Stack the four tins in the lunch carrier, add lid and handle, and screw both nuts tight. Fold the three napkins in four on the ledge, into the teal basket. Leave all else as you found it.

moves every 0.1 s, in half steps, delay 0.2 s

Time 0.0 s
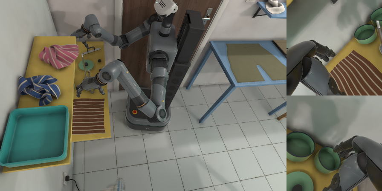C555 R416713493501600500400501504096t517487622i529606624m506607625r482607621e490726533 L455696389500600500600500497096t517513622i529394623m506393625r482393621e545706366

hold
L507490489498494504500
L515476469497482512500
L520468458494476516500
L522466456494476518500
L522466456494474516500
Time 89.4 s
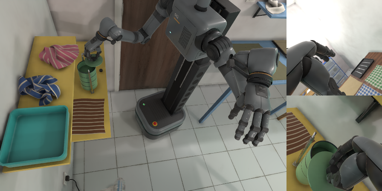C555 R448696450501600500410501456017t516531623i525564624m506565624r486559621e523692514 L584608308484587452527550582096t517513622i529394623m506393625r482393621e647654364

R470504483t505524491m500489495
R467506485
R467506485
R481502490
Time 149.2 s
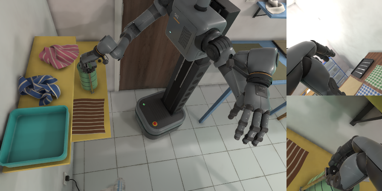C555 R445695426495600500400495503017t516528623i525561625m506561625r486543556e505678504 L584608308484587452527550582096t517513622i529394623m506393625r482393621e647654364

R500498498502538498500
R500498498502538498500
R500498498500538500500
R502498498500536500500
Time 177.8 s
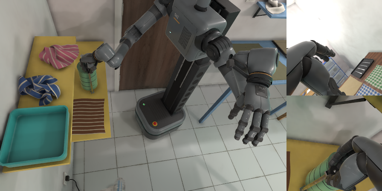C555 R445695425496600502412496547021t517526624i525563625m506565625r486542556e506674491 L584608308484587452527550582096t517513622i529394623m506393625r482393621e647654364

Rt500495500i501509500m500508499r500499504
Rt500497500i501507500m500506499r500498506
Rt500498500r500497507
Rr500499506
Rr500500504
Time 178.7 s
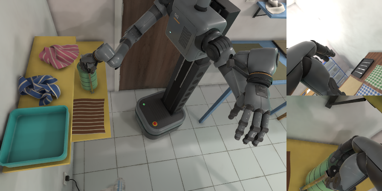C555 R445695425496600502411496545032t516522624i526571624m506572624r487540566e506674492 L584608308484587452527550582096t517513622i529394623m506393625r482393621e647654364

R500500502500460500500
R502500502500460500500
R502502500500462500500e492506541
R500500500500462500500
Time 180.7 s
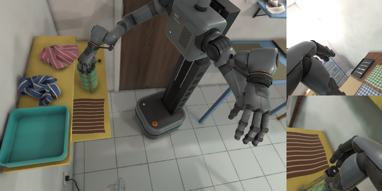C555 R446695426497600496444495417032t516522624i526571624m506572624r487540567e499672525 L584608308484587452527550582096t517513622i529394623m506393625r482393621e647654364

R500500500498462500500
R500500502500462500500
R500498502500462500500
R498498502500472500500
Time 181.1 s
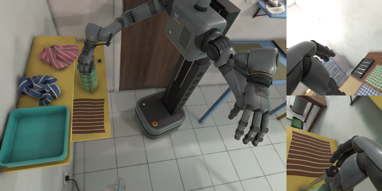C555 R446695426499600495470495405032t516522624i526571624m506572624r487540567e496669526 L584608308484587452527550582096t517513622i529394623m506393625r482393621e647654364

R500498500500486500500
hold
R500500500
hold
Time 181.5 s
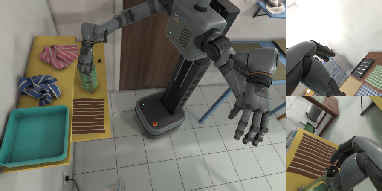C555 R446695426499600495483495402032t517522624i526571624m506572624r487540567e495667525 L584608308484587452527550582096t517513622i529394623m506393625r482393621e647654364

Rt500505500i500497500m500496500
hold
R500500502t500505500i500496500m500496500
Rt500499500i500497501m500496501
Ri500496501m500496501
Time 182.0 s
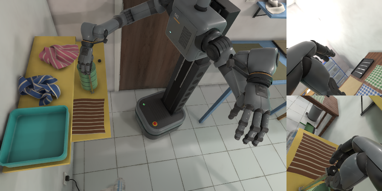C555 R446695426499600495483495402027t517525624i525568624m506568624r487540567e495667525 L584608308484587452527550582096t517513622i529394623m506393625r482393621e647654364

Ri500495500m500495500
Ri499493500m500494500
Ri499493500m500494500
R502500500500508500500t500502500i500498500m500499500
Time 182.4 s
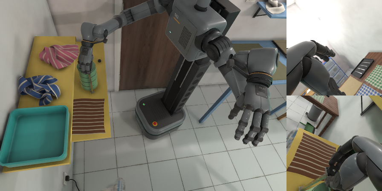C555 R446695426499600495483495402023t517524624i525563625m506562625r487540567e495667525 L584608308484587452527550582096t517513622i529394623m506393625r482393621e647654364

R502502502500524500500t500507499i500497498m500498498r500500499
R500502502500536500500t501513497i500494497m500496497r500500497
R500502502500538500500t502519495i499491496m500492496
R500500500500540500500i499490497m500491496r500500497
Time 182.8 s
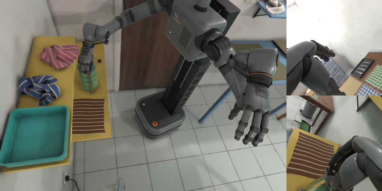C555 R446695426499600495468495405019t516526623i525561625m506561625r487540566e496669526 L584608308484587452527550582096t517513622i529394623m506393625r482393621e647654364

R500500500500540500500i499489496m500490496r500500497
R500500500500538500500r500500497
R502500500500538500500t503517495r500500497
R502500500500538500500i499490497r500500497
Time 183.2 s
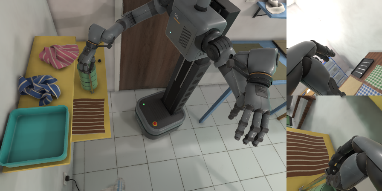C555 R446695426498600496442495419017t516527623i525561624m506560624r487540562e499672525 L584608308484587453527550582096t517513622i529394623m506393625r482393621e647654364

R502500500500538500500
R502500500500538500500r500501498
R500500498502540500500
R500500498502538500500
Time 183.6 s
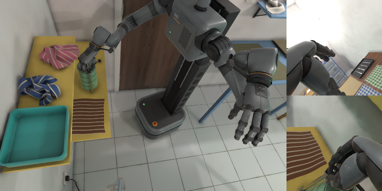C555 R446695426497600496421495438017t516528623i525561625m506561624r487541559e501675521 L584608308484587452527550582096t517513622i529394623m506393625r482393621e647654364

R502500498500538500500i499489496r500501499
R502500498500538500500
R502500498500538500500
R502498498500538500500
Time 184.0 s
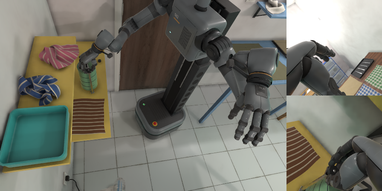C555 R445696426496600498407496464017t516527623i525561625m506560624r487542557e503677515 L584608308484587452527550582096t517513622i529394623m506393625r482393621e647654364

R500498498502540500500
R500500500502540500500
R500500500500538500500t504518495i499491497r500501499
R502500502500538500500e499492466
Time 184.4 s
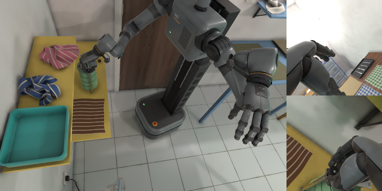C555 R445695425495600499400495492017t515527623i525559624m506562625r487542557e504677508 L584608308484587452527550582096t517513622i529394623m506393625r482393621e647654364

R500500502500540498500i500495498m500488495
R500502502500540498500
R500502502502540498500i500499500m500486494
R500502504502540498500t501517495i500497499m500488495
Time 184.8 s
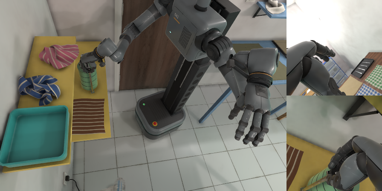C555 R445695425495600500402495520013t517529623i524554622m506563626r486543556e504676500 L584608308484587452527550582096t517513622i529394623m506393625r482393621e647654364

R500502504500540500500t500512496m500488495
R500500504500530500500t499508498i500498500m500490496
R500500502500514500500i500500501m500495498
Rt499502500i500499500m500499500
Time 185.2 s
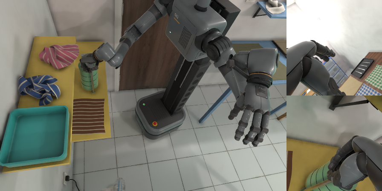C555 R445696425496600502410495544000t519539620i524552622m506556623r486543556e506674493 L584608308484587452527550582096t517513622i529394623m506393625r482393621e647654364

Rt500504499i500496499m500499500
Rt500506498i500495499m500497500
Rt500508497i500494498m500496499
Rt500509497
hold
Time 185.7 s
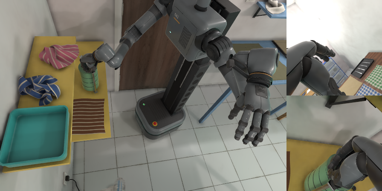C555 R445695425496600502412495547000t519541621i524552623m506550621r486543556e506673491 L584608308484587452527550582096t517513622i529394623m506393625r482393621e647654364

R502494502t498497503i500500501m500502503r500497511
R502486502
R500482500t499498502i500498501
R502480500t499502501m500500501
R502484500t500502500i500499500m500499500
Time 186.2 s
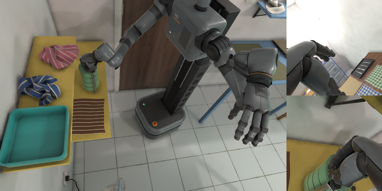C555 R445694425496600502412495547000t518539623i524553624m506551624r487540566e506673491 L584608308484587452527550582096t517513622i529394623m506393625r482393621e647654364

Rt501510497i500495498m500495498r500500498
Rt502517493i499491496m500492496r500500497
Rt502518493i499490496m500492496r500500497
R502500500500494500500t502514494i499493497m500496497
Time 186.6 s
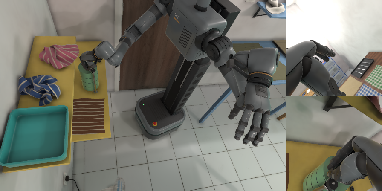C555 R445691425496600502412495547000t517541623i524552625m506550624r487540566e505672491 L584608308484587452527550582096t517513622i529394623m506393625r482393621e647654364

R504500498500478500500t501499498i501506500m500507500r500500501
R506502501500466500500t500482501i501515501m500520502r500500502
R508502503500464500500t500477502i502521501m500525503r500500503
R510500503500464500500t499479501i502517500m500519501
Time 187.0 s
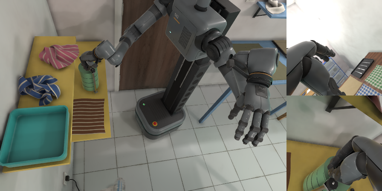C555 R446691425496600502407495537000t517542622i524555624m506552623r487540565e505674495 L584608308484587453527550582096t517513622i529394623m506393625r482393621e647654364

R510500503500462500500t499488500i501510499r500500501
R508500505500462500500t500495500
R510500505500464500500i500501500
R510498503500464500500
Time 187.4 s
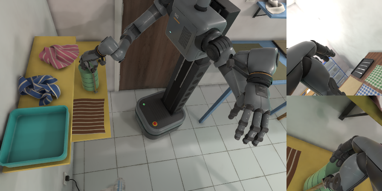C555 R448692426495600501401495510039t516519623i526574625m506575625r487540567e505677503 L584608308484587452527550582096t517513622i529394623m506393625r482393621e647654364

R510500503500462498500t500501500e496502540
R508500505500462498500e494500542
R510502505500464500500
R508500503500464500500
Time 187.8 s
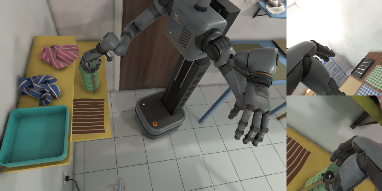C555 R449691426495600500401495486040t517518624i526575625m506575625r487540567e504678509 L584608308484587452527550582096t517513622i529394623m506393625r482393621e647654364

R504500502500462500500
R500500502500462500500
R500500500498464500500
R500500502498464498500
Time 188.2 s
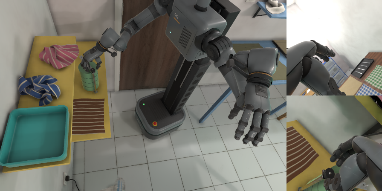C555 R451692427495600499410495456039t517519623i526575625m506575625r487540567e504678518 L584608308484587452527550582096t517513622i529394623m506393625r482393621e647654364

R502500502500464498500
R500500500500464500500
R500502502500464500500
R500502502500462500500
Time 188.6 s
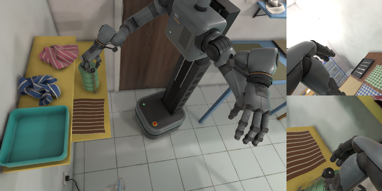C555 R451692427497600497426496433039t517519623i526575625m506575625r487540567e502676523 L584608308484587452527550582096t517513622i529394623m506393625r482393621e647654364

R500500502500462500500
R500500500500464500500
R500502500500464500500
R500502502500464498500
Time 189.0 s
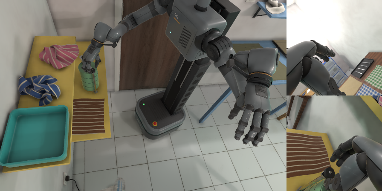C555 R451692427497600496447495415039t517519623i526575625m506575625r487540567e500673526 L584608308484587452527550582096t517513622i529394623m506393625r482393621e647654364

R500500502500464498500
R500500502498462500500
R500502502498462500500
R500500500500470500500
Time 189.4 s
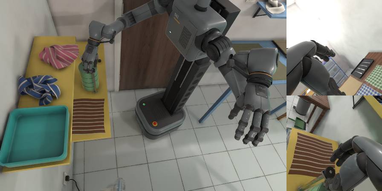C555 R451692427499600496472496404039t517519623i526575625m506575625r487540567e498670527 L584608308484587452527550582096t517513622i529394623m506393625r482393621e647654364

R498498500
R500500500
hold
R500500502500500500500
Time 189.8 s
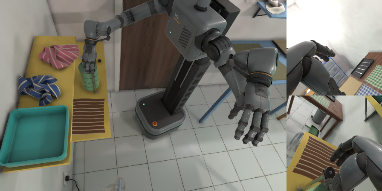C555 R451692427499600495489495401039t517519623i526575625m506575625r487540567e496668527 L584608308484587452527550582096t517513622i529394623m506393625r482393621e647654364

hold
R500500500
R502502498t500501500i500499500m500499500
R502508498500498500500t501507499i500497499m500497499r500500499
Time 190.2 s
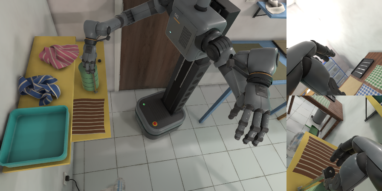C555 R451692427499600495489495401039t517519623i526575625m506575625r487540567e496668527 L584608308484587452527550582096t517513622i529394623m506393625r482393621e647654364

R502514498500496500500t500501500i500499500m500499500r500501500
R502514500500494500500t500507499i500496500m500496499r500500499
R502510500t500499500i500500501m500499500r500500501
R500506500t500503500i500499500m500498500r500499500
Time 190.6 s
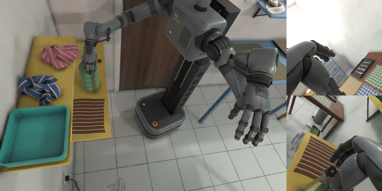C555 R452695427499600495492495400033t517523623i526573624m506573624r487541566e497669527 L584608308484587452527550582096t517513622i529394623m506393625r482393621e647654364

R500504500t500497501i500501500m500501501
hold
hold
Rr500501500
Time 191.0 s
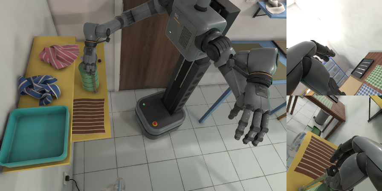C555 R452696427499600495493495400034t517522624i526572625m506572625r487540566e497669527 L584608308484587452527550582096t517513622i529394623m506393625r482393621e647654364

hold
Rt500506500i500495500m500495500
hold
R500498500500498498500t500506500i500495500m500494500
Rt500500499i500495500m500494500
R500500500500500500500t500499500i500495500m500494500
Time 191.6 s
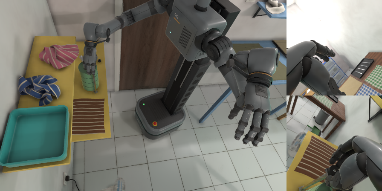C555 R452696427500600495493495400025t517526624i525568625m506567625r487541566e497669526 L584608308484587452527550582096t517513622i529394623m506393625r482393621e647654364

Ri500495500m500494500
Ri499495500m500494500
Ri499495500m500499500
R500500502500506500500t500504499i500498499m500497498
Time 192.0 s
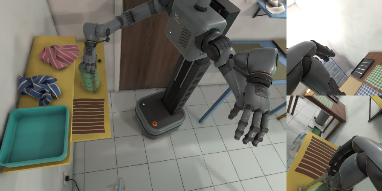C555 R452696427500600495493495400021t517524624i525562625m506561626r487541566e497669526 L584608308484587452527550582096t517513622i529394623m506393625r482393621e647654364

R500500502500522500500t501512497i500496498m500494497r500500499
R502500502500534500500t501518495i499493497m500491496r500500497
R502498500500536500500t501514497i500494498m500492497
R500498500500536500500r500500497
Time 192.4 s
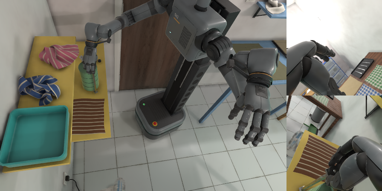C555 R452696427499600496479496402018t516527623i525561624m506561625r487541565e498671527 L584608308484587452527550582096t517513622i529394623m506393625r482393621e647654364

R500498500500538500500t502514497i499493498m500491496r500500497
R500500500500538500500t502512497i500494498
R500500500500538502500r500500497
R500498502500536502500
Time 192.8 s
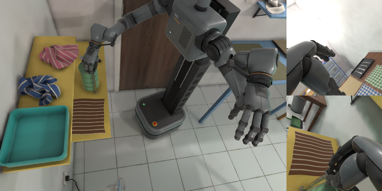C555 R452696427499600496453496412017t516527624i525560624m506561625r487541561e501674527 L584608308484587452527550582096t517513622i529394623m506393625r482393621e647654364

R500498502500536500500m500492497r500501497
R500500500500538500500
R500500500500538500500
R500498502500536500500r500501498
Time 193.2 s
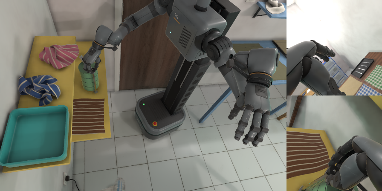C555 R451696427497600496430495428017t516527624i525560624m506561625r487542558e503677524 L584608308484587452527550582096t517513622i529394623m506393625r482393621e647654364

R500498502500536500500e504504480
R500500500502536500500
R500500500502538500500
R500498502500538500500
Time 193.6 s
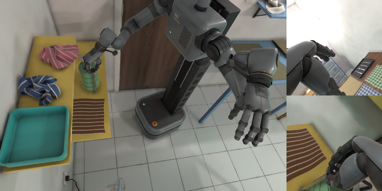C555 R451696427497600497415496447017t516527624i525560624m506561625r486542557e505679521 L584608308484587452527550582096t517513622i529394623m506393625r482393621e647654364

R500498500500538500500
R500500500500538500500t503514497m500491496
R500500502500536500500t504516496m500489495
R500500504502538500500t504518495i500495498m500487494
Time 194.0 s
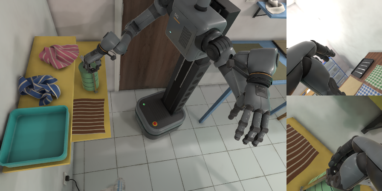C555 R451696426496600499404496472017t515527623i525559624m506562626r486542556e506680515 L584608308484587452527550582096t517513622i529394623m506393625r482393621e647654364

R500500504502538500500m500485494
R500502502500538500500t502518495i500495499m500487495
R500502502500538500500m500487494
R500502504500532500500i500497500m500487495
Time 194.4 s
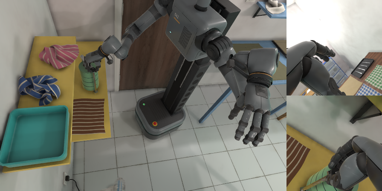C555 R451695426495600500400495503010t518532623i524554622m506562626r486542556e507680506 L584608308484587452527550582096t517513622i529394623m506393625r482393621e647654364

Rm500486494
R500502504502504498500
Rt500511496i500498499m500490496
hold
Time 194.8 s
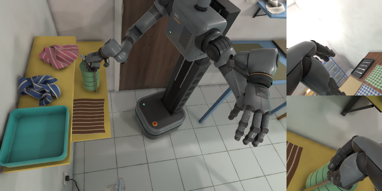C555 R451695427495600501402495517001t519537621i524552622m506557624r486542556e508679501 L584608308484587453527550582096t517513622i529394623m506393625r482393621e647654364

R500502502500500500500
Rt500508497i500501500m500493497r500500501 L488508497502502502500t500496501i500504501m500505500r500505500
Rt499499500i501509502m500502499r500499504 L467526487505508507500t500490502i499510501m500511500r501511500
Rt498486502i501515503m500511500r500498508 L450542479509512509500t500490501i499511501m500512500r501512500
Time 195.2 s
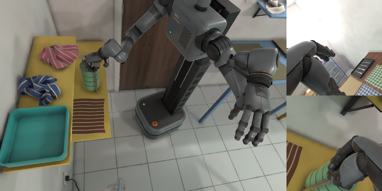C555 R451695427496600501402495518000t519537621i524551622m506557624r486542556e508679501 L583609307483587453527550582096t517512622i529395624m506394625r482394621e647654364

Rt498481502i502520502m500517500r500500507 L442550476511514509500t500488500i499512500m500512500r501512500
Rt497481502i501516501m500516501r500500506 L440552480511514511500t500489500i499512500m500512500r501512500
Rt497487500i501509500m500509500r500499503 L441550484511514513500t500488500i499511500m500512500r501512500
R500496502t497492500m500503500r500499502 L441550488511514513500t500486500i499512500m500512500r501512500
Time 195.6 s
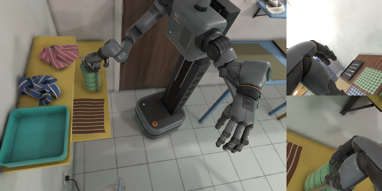C555 R451696427496600501402495518034t518521624i526571624m506572624r487541565e508679501 L571619303473589462532545583070t517497623i527411625m506410625r484410621e644658365

R500488500e492494503 L440552492511514511500t500496500i500501500m500501500r500505500
R500484500 L440554494511514511500t500488499i500506499m500502499r500504500
R500484500t500503500 L440556496513512513500t500499500i500503500m500504500r500503500e489520507
R500486500500496500500t501505500 L440554498513512513500t500497500m500505500
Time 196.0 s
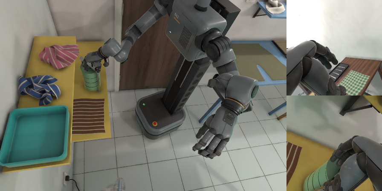C555 R451694427495600501402495518045t516513624i526575624m506575624r487540567e507679502 L560629301464589471536542583052t517487624i527419625m506418625r484420621e642662365

R500492498500486500500t501505500 L440554502513512513500t500499500i500501500m500500501
R502498500500480500500 L439554506513512513500t501487498i499507499m500502499
R502502502500478500500 L439556510513512513500t500498500i500502500m500501500
R502502502498476498500 L440554514513512513500t499503500i500499500m500502500
